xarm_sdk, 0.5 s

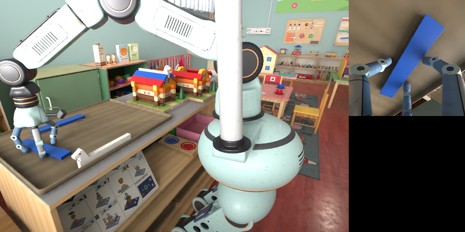R 460 413 841, 0 0 -100, -21 98 0, 75, tips 0 -45 146, 40 23 147, -39 23 147. Base. Camera -214 633 1197, 51 -77 -40, -83 -55 1
arm.set_servo_cartesian([459.7, 413.0, 841.1, 179.8, 0.1, -168.1])
arm.set_gripper_position(451)
arm.move_thumb(0.0, -45.5, 146.1)
arm.move_index(39.6, 23.3, 147.0)
arm.move_middle(-39.5, 22.8, 147.0)
base.move(0.0, 0.0, 0.0)

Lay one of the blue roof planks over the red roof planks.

arm.set_servo_cartesian([459.8, 413.1, 841.2, 179.8, 0.1, -168.1])
arm.set_gripper_position(232)
arm.move_thumb(0.0, -23.2, 145.9)
arm.move_index(27.0, 14.8, 146.2)
arm.move_middle(-27.0, 14.9, 146.2)
